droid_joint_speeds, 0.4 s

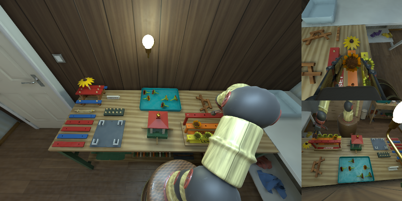R joints 54 -9 58 85 -53 36 98, 259 -542 207, -20 -53 -82, -93 36 0, 56. Torso joints 236. Base. Camera 48 159 927, 63 -24 -74, -35 -94 0

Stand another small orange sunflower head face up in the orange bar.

[0.00, 0.02, 0.04, -0.02, -0.05, -0.03, 0.06, 0.60, 0.000, 0.000, 0.000, 0.000]
